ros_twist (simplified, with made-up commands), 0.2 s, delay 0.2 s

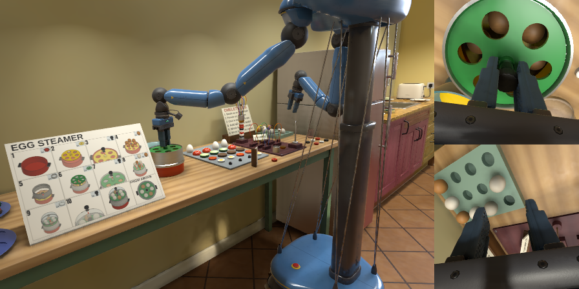R 417 -264 198, 29 -4 -96, -92 25 -29, 47. L 467 673 142, 0 0 -100, -31 95 0, 23. Base. Camera -654 1272 446, 75 -61 -25, -64 -77 -5

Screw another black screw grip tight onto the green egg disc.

right_twist: {linear: {x: 0.000, y: 0.000, z: 0.000}, angular: {x: 0.00, y: 0.00, z: 0.00}}
right_gripper: {position: 0.047}
left_twist: {linear: {x: 0.000, y: 0.000, z: 0.000}, angular: {x: 0.00, y: 0.00, z: -2.05}}
left_gripper: {position: 0.000}
cmd_vel: {linear: {x: 0.000, y: 0.000}, angular: {z: 0.00}}
